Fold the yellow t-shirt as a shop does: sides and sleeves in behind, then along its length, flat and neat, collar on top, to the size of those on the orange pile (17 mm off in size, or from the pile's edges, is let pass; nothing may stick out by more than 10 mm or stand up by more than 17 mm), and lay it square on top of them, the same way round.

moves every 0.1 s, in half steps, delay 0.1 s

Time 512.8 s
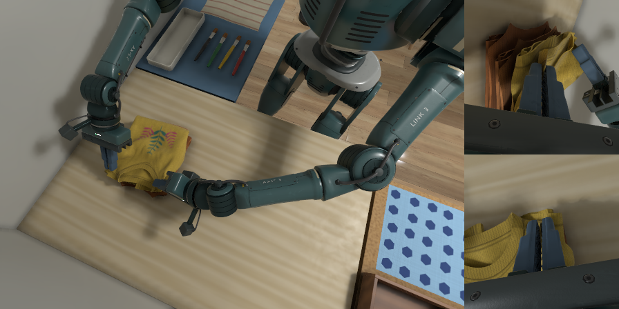C567 R422655301484582444407507536004e458598401 L454653291418550528453413516003e572614291

hold
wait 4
R500498500500500497500
R500494500497500492500
R501490501493500487500
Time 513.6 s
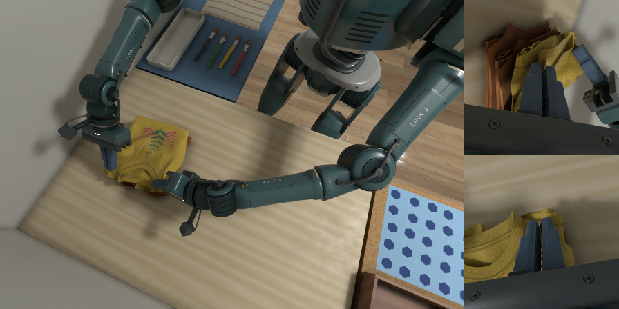C567 R422654301486582444407509536003e458598401 L454653291418550528453413516003e572614291

R500486503489502483500
R499482504486502480500
R501480504483502477500
R503484503485502479500
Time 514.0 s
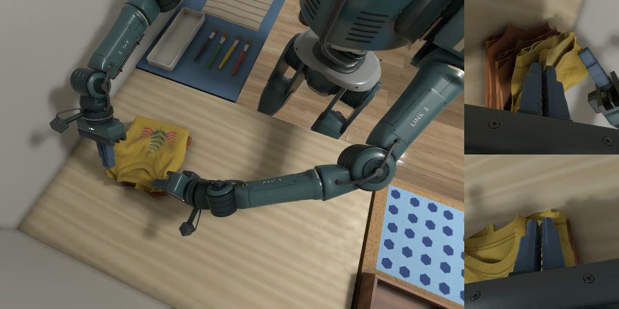C567 R422651302496578437410524536003e458599403 L454653291418550528453413516003e572614291

R503488503487502484500
R500492503492502489500
hold
hold
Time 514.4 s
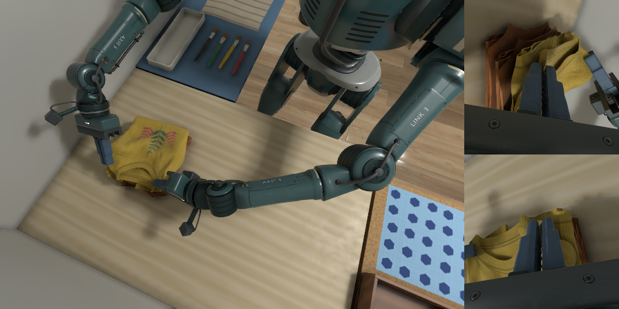C567 R422648302503572431413536534003e458601405 L454653291418550528453413516003e572614291

hold
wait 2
R500498500497498500500 L500492500497498500500
R501494501494496497500 L501484501494498500500
R501490504493494496500 L501476504490498501500
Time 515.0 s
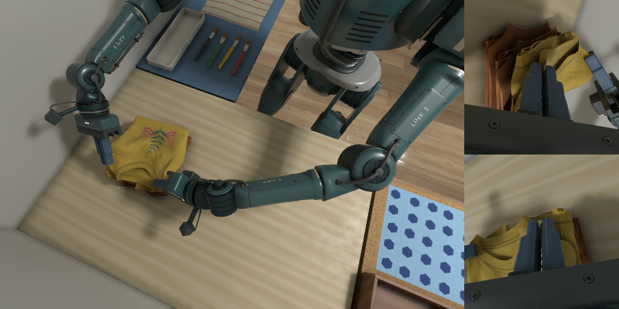C567 R422648302503572431413536534003e458601405 L454653291418550527453413517003e572613290

R501486504490494496500 L503472508490500501500
R501482504489494494500 L503466508489498503500
R501482507487494493500 L503466508487498501500
R503480508487494496500 L503466511487500501500
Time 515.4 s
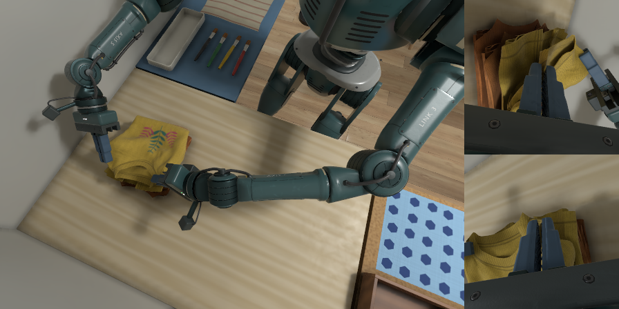C567 R423646303508567426413541527003e458603407 L455647293417551522453414522003e575609286

R503480508487496501500 L501468513489500503500
R504476510487498504500 L503468514490500504500
R506476511487500504500 L503468514490500504500
R507474513487500504500 L504468516489500506500
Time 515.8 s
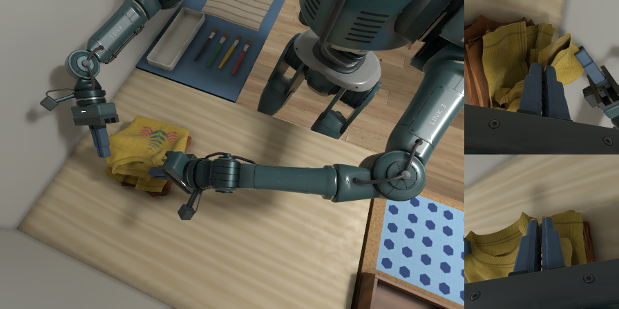C567 R423641305511560421412543521003e458604412 L455640295416551517455416529003e576603283

R507474513487500504500 L503470517489500506500
R508474514487498504500 L503470517490500504500
R508474514487498504500 L504472518489500503500
R507476516487500504500 L506472520489500503500
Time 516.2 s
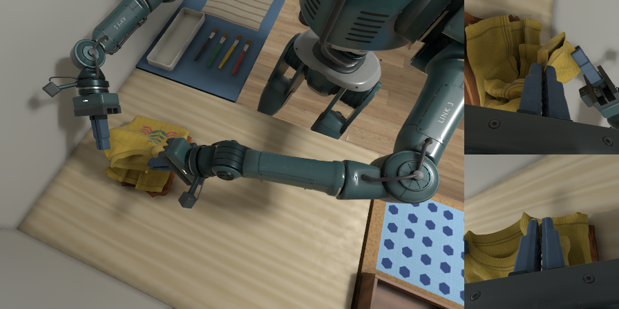C567 R425636308509553416411542517003e457604420 L456634299414550513458417536003e577599281

R508478517490500504500 L504472521490500504500
R510478518490500504500 L503474523490500504500
R510478518489500503500 L504476524490500504500
R511480520489498503500 L506478525490502504500
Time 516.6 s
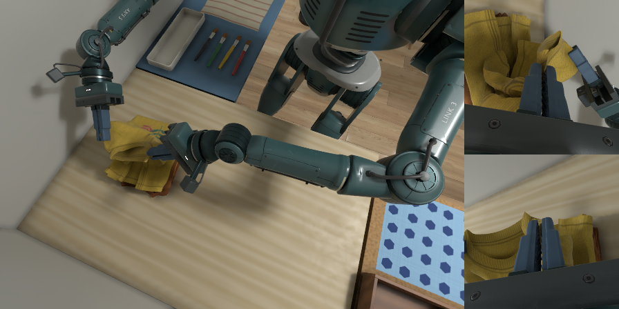C567 R426631312507546412409540514003e458605427 L457628303413548509459419542003e578598280

R513478521487498504500 L506478525490502504500
R514478523489500506500 L504478527489500506500
R511480523490500504500 L506478528490500504500
R511482520492498503500 L504482527492500503500
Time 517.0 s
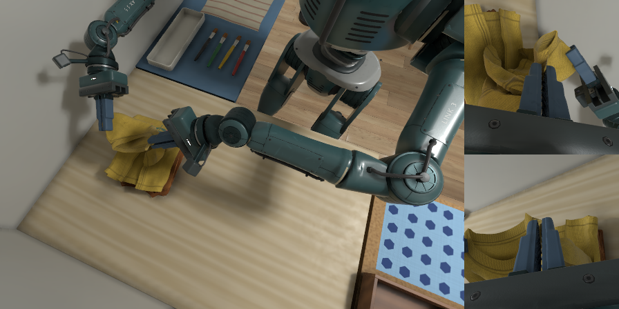C567 R429626316505539408408538511003e459605435 L458623309411546506462421549003e578598280

R510486518492498503500 L504484521492500503500
R507490513493500501500 L503490517
R506492509496500501500 L501494510496500501500
L501498504
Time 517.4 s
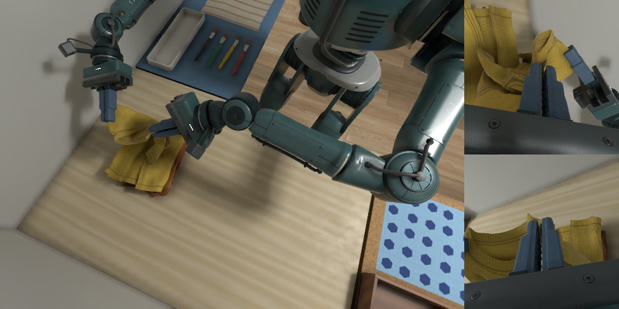C567 R431623320505533406407537508003e460605440 L459619314410544503464423553003e577599281

hold
L500500500
hold
hold
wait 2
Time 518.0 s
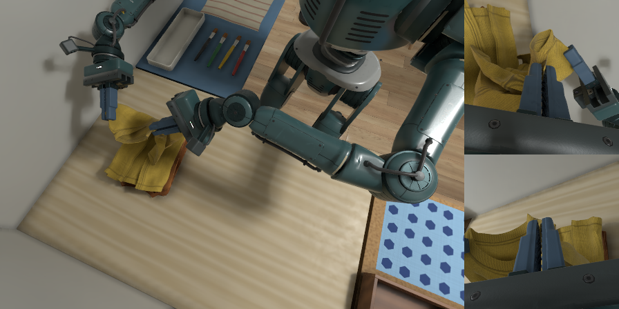C567 R431623321505533406407536508003e460605441 L459619314410544502464424554003e577599281

hold
R503498506497500500500 L501496504499500501500
R506494511 L503494511
R508490517496500501500 L503490520496502501500
R511490520 L504488524494502503500
R513490521496500501500 L504488524493500504500
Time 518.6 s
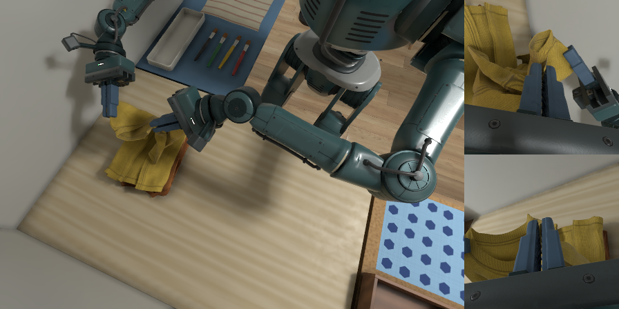C567 R432621323504531405407536508003e461604444 L460618316410544502465424555003e576599281

R513490521496500501500 L506488525494500503500
R513490521494498503500 L506490525494500503500
R513492521496498501500 L506490525494500503500
R511494520496500501500 L506492525494502503500
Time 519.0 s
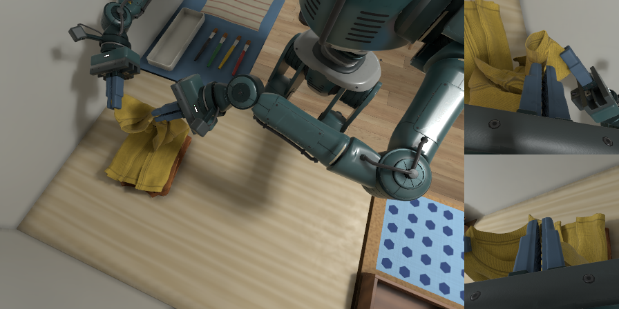C567 R435619327504528404407535506003e462603449 L461615322409542500466426558003e575600282

R511494520496500501500 L506494525494502503500
R513494521 L506496528494500503500
R513496521497498500500 L504496527496500501500e487494507
R511498520497500500500 L507494527496500501500e489494506
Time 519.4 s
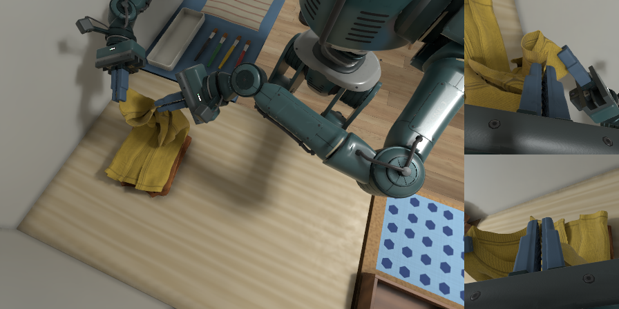C567 R437618332504526403406535506003e464601454 L462614327408540499468428561003e573601284

R511498520497500500500 L507496527496500501500
R511496523 L507496527496500501500
R513496521499498501500 L506496525496500501500
R511498517 L506498523496500501500
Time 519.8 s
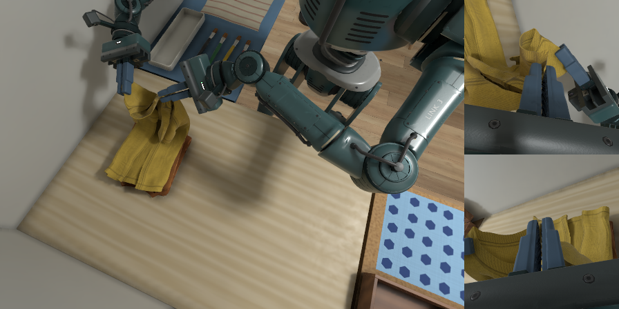C567 R439617336504524403406535505003e466599459 L463613333408539498469429563003e571600285

R508500514497500500500 L504500521496502501500
R504500510 L504500516
R504500507 L503500511
R503498503
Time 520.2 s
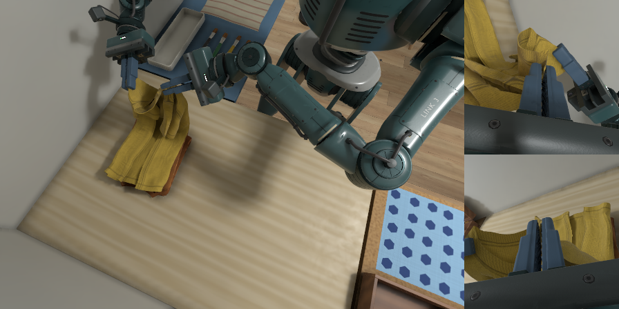C567 R441617340504523403406534504003e467597463 L464613337407538497470431565003e569601287

hold
hold
hold
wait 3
R501500499499498499500 L500500497
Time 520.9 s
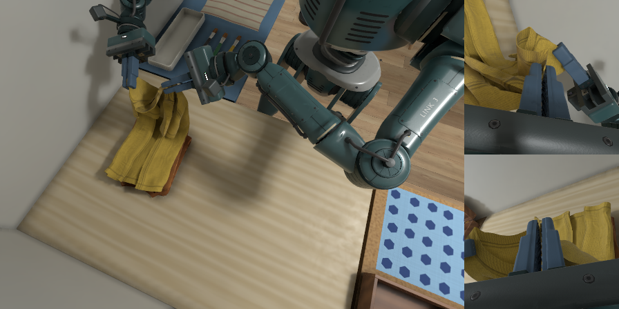C567 R442617340504523403406534504003e468597463 L465613338408538497470430565003e569601287

R504502496499496496500 L497500494
R507504493499494493500 L496500490
R509502489497490489500 L494500489501498499500
R510502487497490489500 L494502486
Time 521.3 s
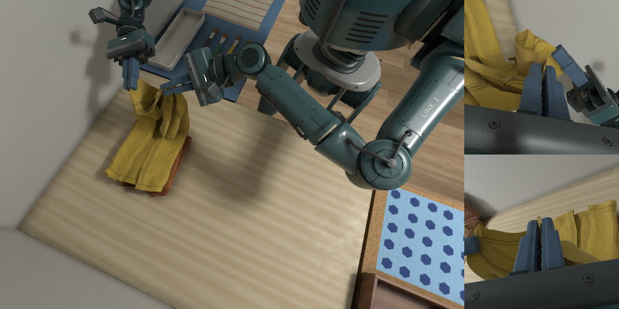C567 R443617339508521403407538501003e467599462 L464613336408538497469430565003e569601287

R507504487497490489500 L493502487501500499500
R504504487497490489500 L493502484
R503504486497490489500 L494502483501500499500
R501504484497492489500 L494502483
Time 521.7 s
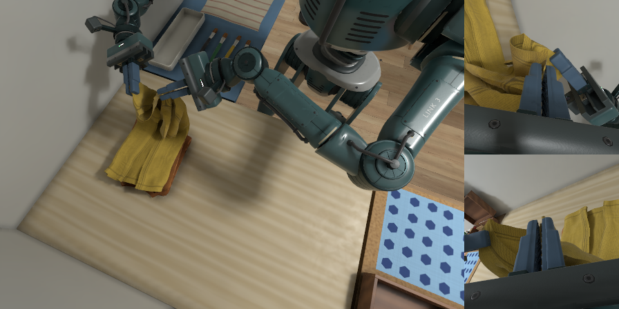C567 R444618336517518403411546493003e467604458 L463613333408539497468430564003e570600286

R503504483499494490500 L492502483503500500500
R502506482501496493500 L492504480504500499500
R497508480504498496500 L492504480506500497500
R493508479504498496500 L492504477506500497500
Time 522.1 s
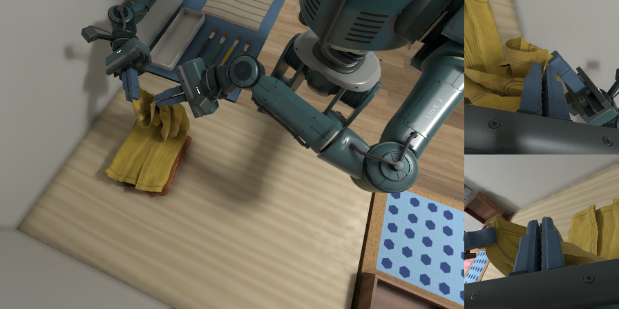C567 R444619332522517404415551490003e466607453 L461614329408540498467429562003e571600285

R492508477506500497500 L490508476506500497500
R492508475506500497500 L490510473506500497500
R490506473506500497500 L490510473504500499500
R487508473 L490510476506500500500
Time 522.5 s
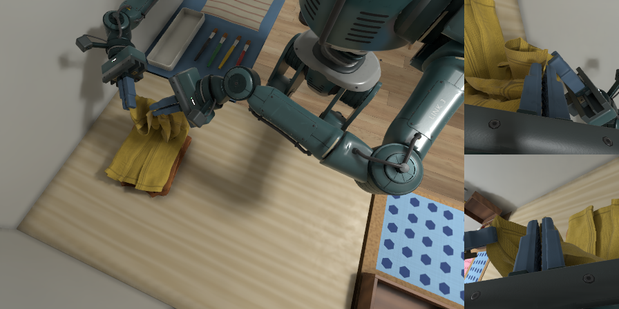C567 R443621327523520405416553491003e464609448 L459616324409542500466427559003e572599284

R486510472504500499500 L490512473507500499500
R487510473506500497500 L490512473506500497500
R489508474506500497500 L492512475506500497500
R487508476506500497500 L493512476506500497500
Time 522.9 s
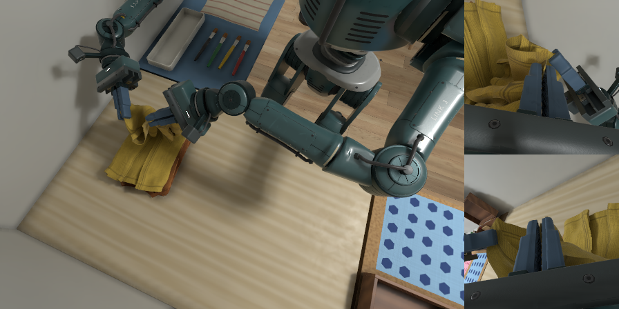C567 R440623321523523406417555493003e462610441 L457618318410543502465425556003e573599283

R487510479506500497500 L493512476506500497500
R489512480508500497500 L494514477508500497500
R490512482508500497500 L496514479508500497500
R489512483507502499500 L496516479507500496500
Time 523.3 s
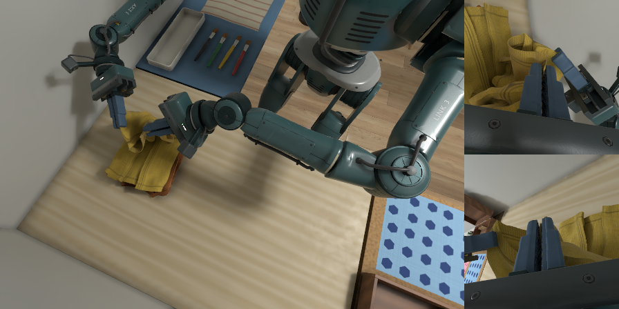C567 R437625317524528407418557496003e461610434 L455621314411545504463422551003e574598283

R489514483508502497500 L494516477507500496500
R487514482510500499500 L496516479508500497500
R489516483510500499500 L497516477508500497500
R490516484508502497500 L497518477508500497500
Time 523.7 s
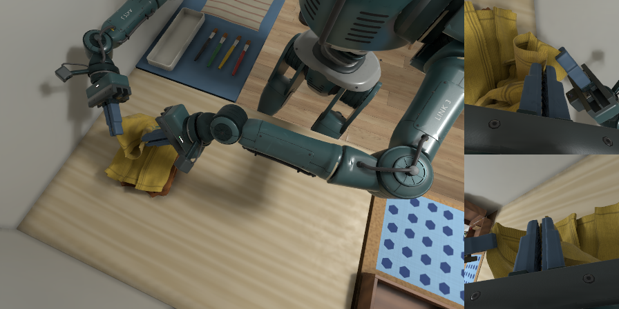C567 R435628313524533408419558500003e460609429 L454624310412547506462421548003e574598282

R489516486507502499500 L497518477508500497500
R489514486507500499500 L497516480508498497500
R492512489507500499500 L499514484506498497500
R494508491 L500512489504500499500
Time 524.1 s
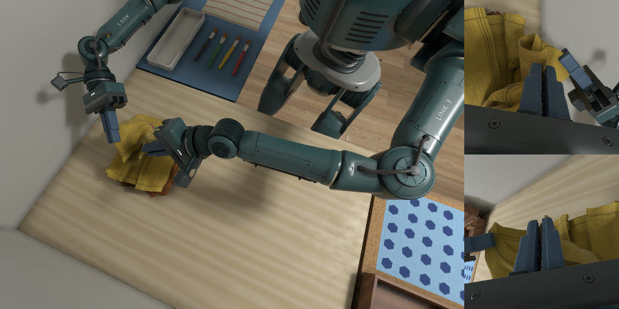C567 R433631310524538411419559504003e459609424 L454628304413548509459419542003e574597282

R496506496503502500500 L500508492
L500504497501500499500
L500500500
hold
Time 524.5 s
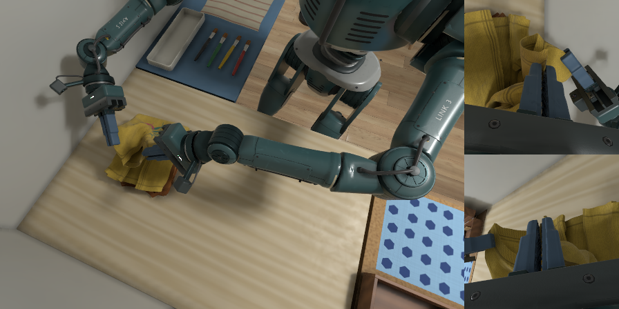C567 R432633309523540411419559506003e459609422 L454630303413549510459419541003e575597282

hold
L500500500
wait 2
R497504497501500499500 L500504497503500500500
R494508494504500499500 L500508494
R492512491507500499500 L500514489504500499500
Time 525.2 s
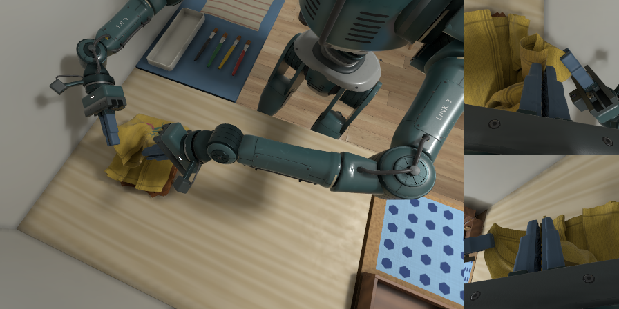C567 R432633309523540411420559506003e459609421 L454630303413549510459418540003e574597282

R490514490507500499500 L500518486506500497500
R489516489507500499500 L499520484507500499500
R490518490508500500500 L499520487507500499500
R490516490508502500500 L499520487507500499500
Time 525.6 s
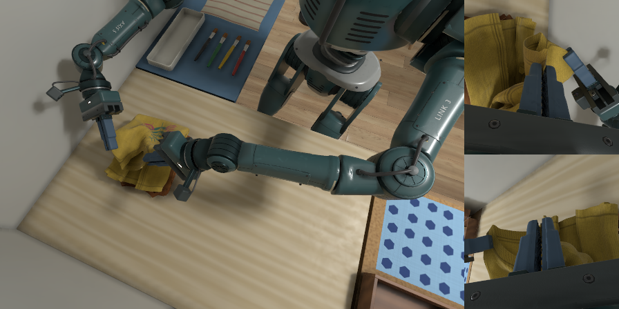C567 R430636307524544414420560508003e459608417 L453633300414549512458417537003e575598282

R490516490507502499500 L501518487507500499500
R490518490508500497500 L501518487507500496500
R492516491510500499500 L501520487507500496500e497502503
R490516493508502500500 L500520489507500499500
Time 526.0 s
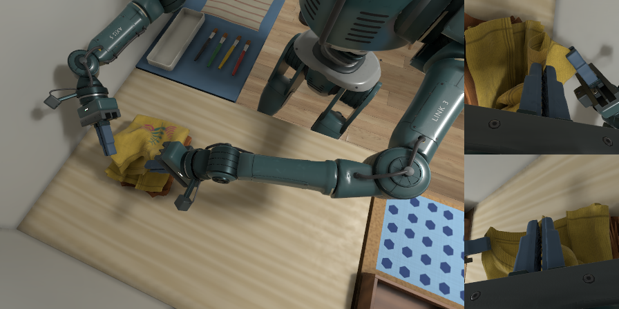C567 R428639305524548416420559512003e459607411 L454637298415550515457416533003e575600282

R490516493507502499500 L501520490507500499500
R490516493507500499500 L501520490507500499500
R493516493508500500500 L500520492507500499500
R493518496511500500500 L500522492508500497500
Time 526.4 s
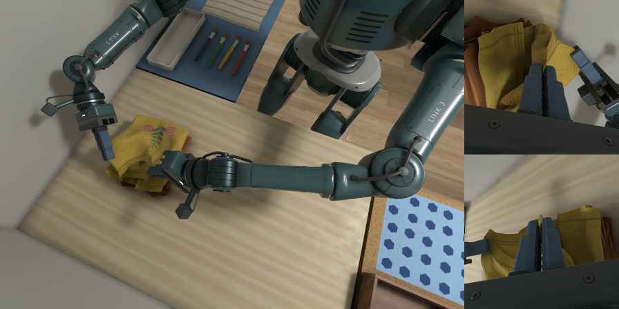C567 R426643303524554419421559516003e460606406 L454642295416551518455415529003e574602284

R492518494511502500500 L501522493508500497500
R490518496511502500500 L503520492508502497500
R493518496510500501500 L503522492508502500500
R490516496510500501500 L503522492508500500500
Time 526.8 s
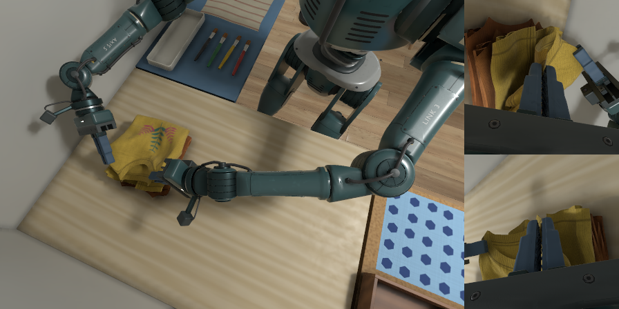C567 R424647302524560424421558521003e460604400 L454646293417551521454415524003e574607286

R492516497511502500500 L501522493508500500500
R492514500508502500500 L501518496507500499500
R494512500508500500500 L503516497507502499500
R496508499506500500500 L501512496
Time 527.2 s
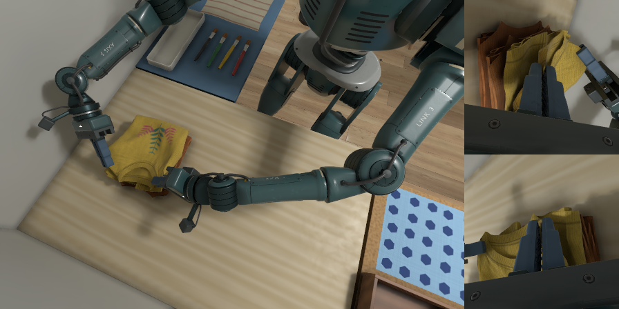C567 R423650301523565428421556525003e462603394 L454651292417550525454413519003e574611288

R496504499504500501500 L501508496504500499500
R499504501
hold
hold
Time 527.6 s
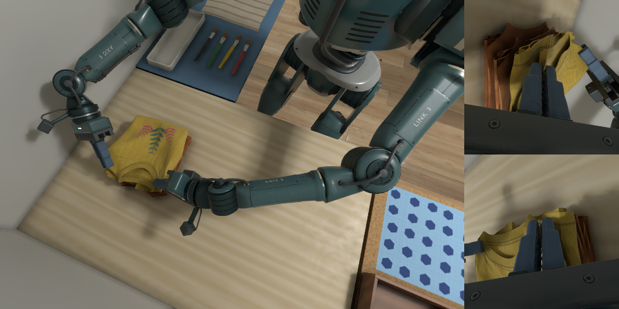C567 R422652301523568430421555527003e463602391 L455652291418550527453413517003e573612289

hold
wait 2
R499502499 L500502500
R499504499 L500504500
R500506497501502499500 L500508500
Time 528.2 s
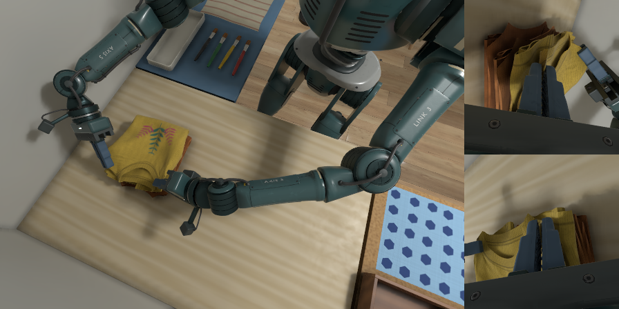C567 R422652301523568430421555527003e463602391 L455653291418550527453413517003e573612289

R499508499 L501508499
R499510499 L501510499503500500500
R499510499 L501510499
R499508499 L500508500
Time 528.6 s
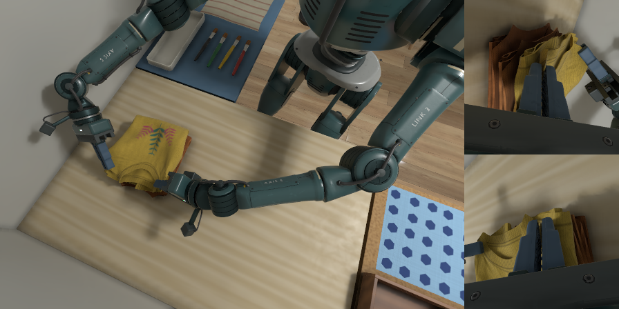C567 R422654301523568430421555528003e464602389 L455654291418550527453413516003e573613290

R499506499503500500500 L500506497
R500504500
R500504500 L500504500
hold
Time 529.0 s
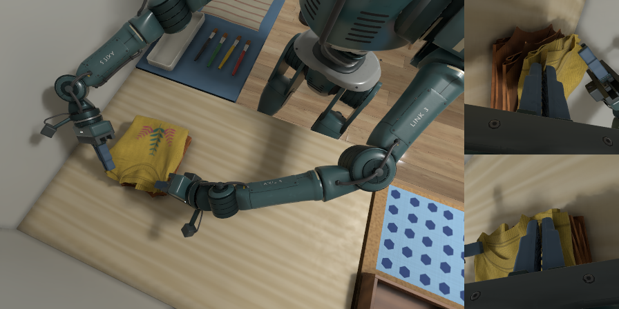C567 R422655301523569431421554528003e465601386 L455656291418549527453413516003e573614291

hold
hold
R500494500497500500500 L500492500499500499500
R500486503494500503500 L500482503496500499500
R503476506490502504500 L501470504493500501500
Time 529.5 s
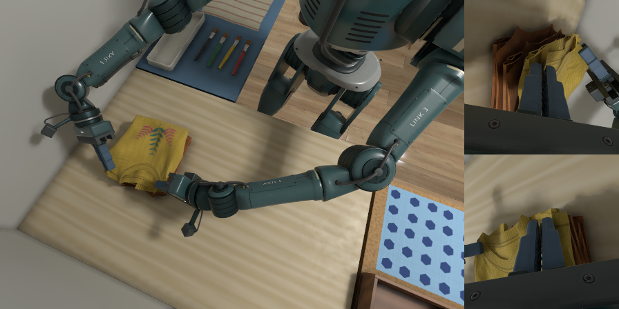C567 R422655301523568431421555528003e465602386 L455655291418550527453413516003e572614291

R506470509489500506500 L501466507492498500500
R506466509489500506500 L501464510492498500500
R506466509489500506500 L501464510492498500500
R506468511487500504500 L500464511490500501500
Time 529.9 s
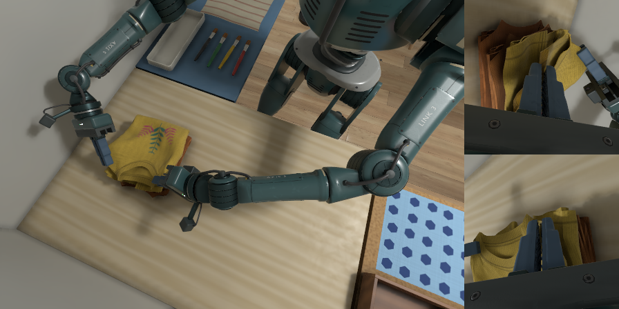C567 R422649302520564426419553524003e460604399 L455648292417551523453414521003e574609286

R506470511487500504500 L500464511490500501500
R506470511487500504500 L501464516489500503500
R507472513487500504500 L501464516490500504500
R507474513487500504500 L501466518490500504500
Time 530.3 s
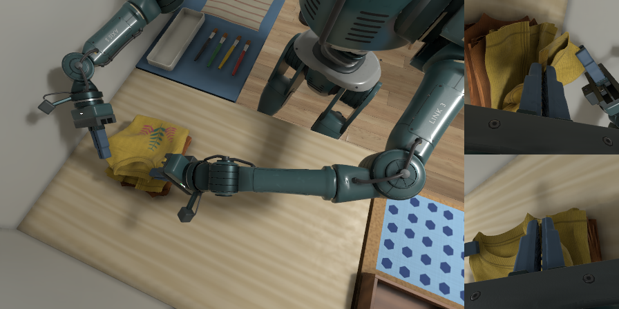C567 R423642304518558420417552519003e458604409 L455641295417552519454416528003e575602283

R508474514489498503500 L501468521490500504500e500460489
R508474514489498503500 L501466521487500504500e497464492
R508474517486500503500 L501468521487500504500
R510474518486500503500 L503470523490500504500
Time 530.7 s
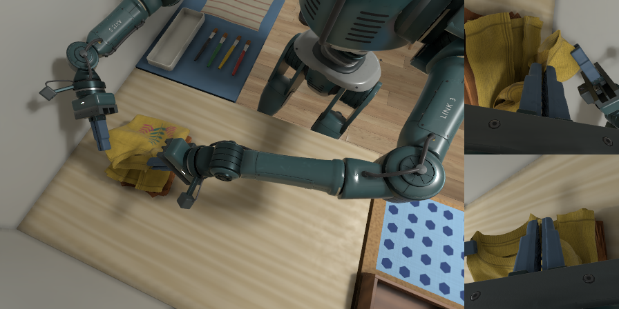C567 R425636308517551415415551514003e458605417 L456634299415551515457417535003e576594280

R513474518487500504500 L503472525490500504500
R514474520489498503500 L501472527490500504500
R513474521489498503500 L503472528490500504500
R513474524487500504500 L501474530490500504500
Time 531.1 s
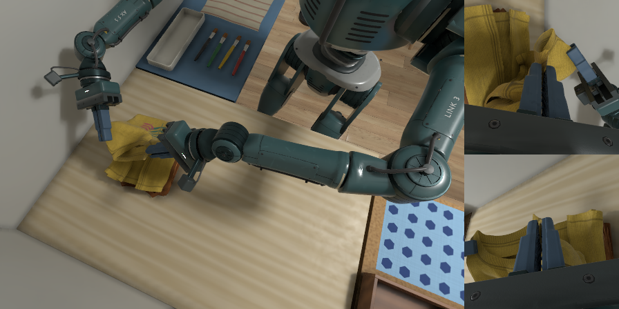C567 R428631312515543411414550510003e458606425 L456627305413549511459418541003e576593280

R514474526487500504500e503494542 L501476530489500506500
R515476527489498503500 L503478531489500506500
R517478526489498503500 L504478533490500504500
R515482524489498503500 L505480534490500504500
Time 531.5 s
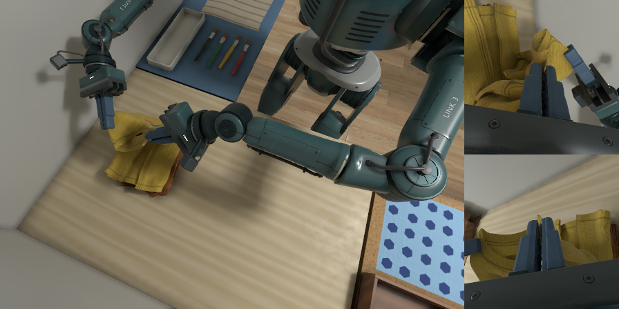C567 R430625317514536408413548505003e459605434 L457622311412546507462421547003e575594280

R514486523490498501500 L505482534490500504500
R514488523492498500500 L505484534492500503500
R514488523492498500500 L505486534493500501500
R514488523493498501500 L507486535493502501500
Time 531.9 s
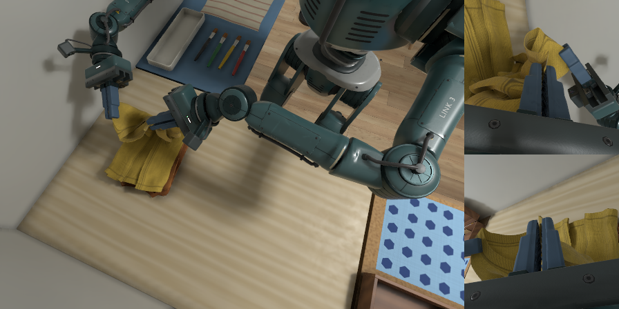C567 R434622322515529405412547501003e460605441 L458618318410544503464423552003e574595282

R513490521493498501500 L508486537492502503500
R513490521492498500500 L508486537492500503500
R514492523493498499500 L508490537494500503500
R514494523493498499500 L508492537494500503500
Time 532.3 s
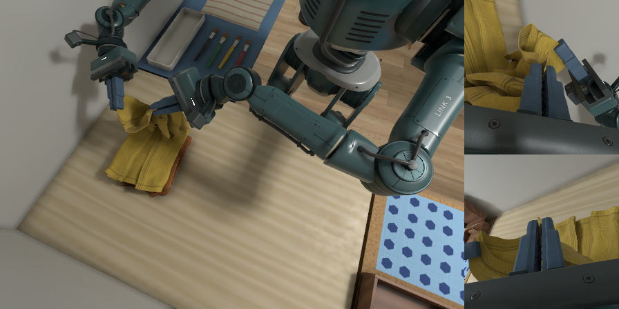C567 R436620326515525404412547498003e462605447 L459615325410543502465425556003e571595283

R513494521493498501500 L508494537492500503500
R513496521493498501500 L510496538492500503500
R513498524493498501500 L508498537494500503500
R513500524494498500500 L510500538494500503500
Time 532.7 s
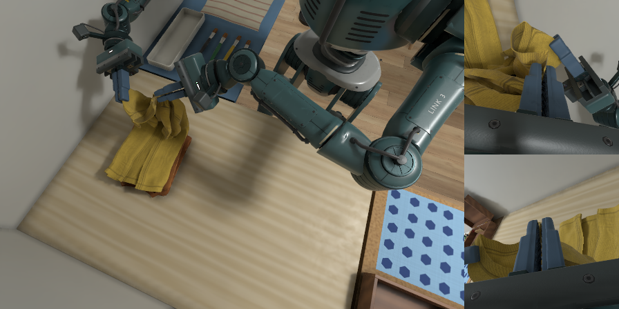C567 R439618332516519403412546494003e464605452 L462614334409541499467428560003e569596286

R513500524494498500500 L510502535493500501500
R511498523496498501500 L510502538493502501500
R511498523496498501500 L508504537494502503500
R513498524493498501500 L510504538494500503500e482486513
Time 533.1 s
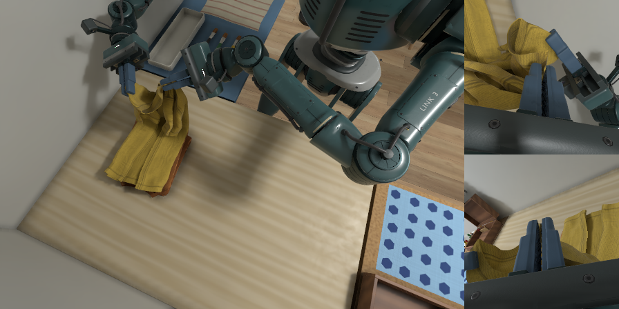C567 R442618337517515403411546492003e467605457 L464614342408540497468430564003e566597289

R513500524 L511506537494500503500e473440510
R511500520496498501500 L508504534494500503500e470408510
R507498516496498501500 L507506524496500501500e474410514
R506498511 L506506517497500500500e480438517
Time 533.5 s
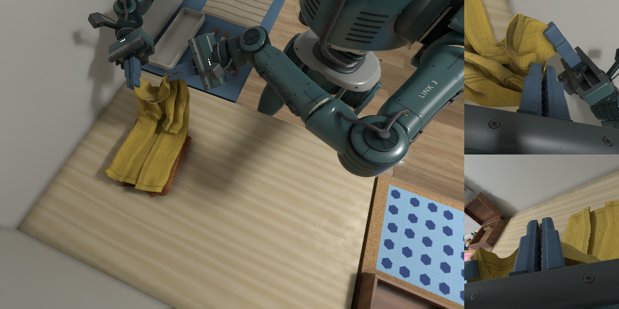C567 R444618342518512402411545489003e469604462 L466615350407537496470432566003e560587291

R506500509 L504504510e490466510
L503502506e496484504
Le499496501
hold
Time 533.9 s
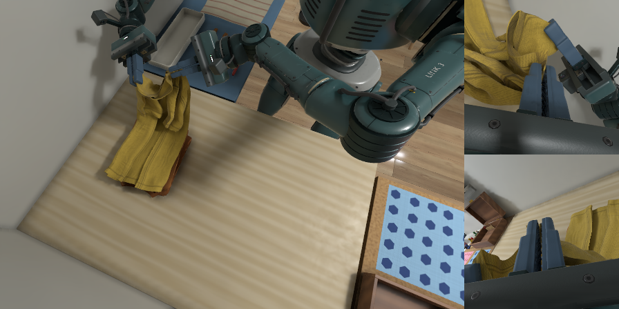C567 R445618344518511402411544488003e470603463 L467616352407537495469432567003e558578294

hold
hold
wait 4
R500500497 L497498494
R500500494 L494496489503500500500
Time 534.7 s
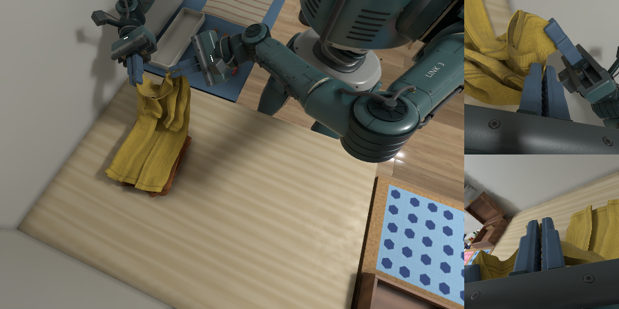C567 R445618344518511402411544488003e470603463 L467616352407537496469432567003e558578294

R500500492501500499500 L493492482506500497500
R500500489 L490492476508500497500
R500500486503500497500 L489492472510500496500
R501502484503498497500 L490494473510500496500
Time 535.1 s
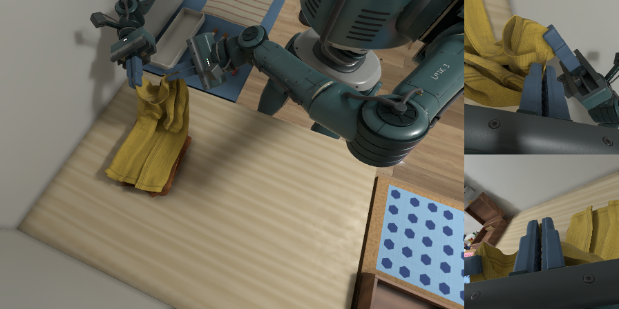C567 R445618342518511402411545489003e469603462 L465615349408539497469430564003e560577292

R500500486 L490494473508500497500
R499500484501498499500 L489496474508500497500
R499502484503500497500 L490498473508500497500
R497502483503500497500 L490498473510500496500
